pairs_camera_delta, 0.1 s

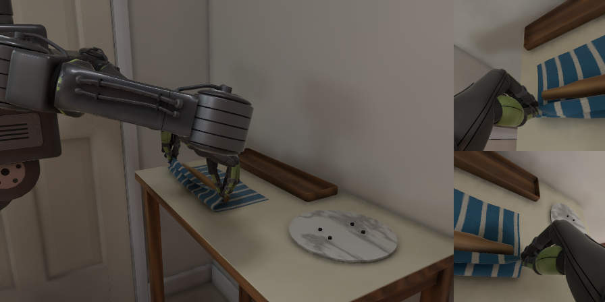R -11 93 920, 0 96 28, 99 -3 11, 0, tips 13 43 125, 21 51 126, 5 50 126, -13 47 122, -27 49 109. L -172 16 1191, 2 96 29, -64 24 -73, 0, tips 15 -40 125, 21 -52 126, 4 -50 126, -13 -47 122, -27 -49 109. Base. Camera 396, 0 -96 -28

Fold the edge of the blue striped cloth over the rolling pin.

R: position x=+17 y=-9 z=+6 thumb thumb_x=+3 thumb_y=+16 thumb_z=-6 index index_x=-1 index_y=-11 index_z=-4 middle middle_x=+0 middle_y=-5 middle_z=-2 ring ring_x=+0 ring_y=+0 ring_z=+0 little little_x=+0 little_y=+0 little_z=+0 | L: position x=+14 y=-8 z=+7 rotation rx=+0.0 ry=+0.0 rz=-0.1 thumb thumb_x=+2 thumb_y=-17 thumb_z=-7 index index_x=-1 index_y=+11 index_z=-4 middle middle_x=+0 middle_y=+4 middle_z=-2 ring ring_x=+0 ring_y=+0 ring_z=+0 little little_x=+0 little_y=+0 little_z=+0 | base forward=+0 left=+0 turn_left=+0.0
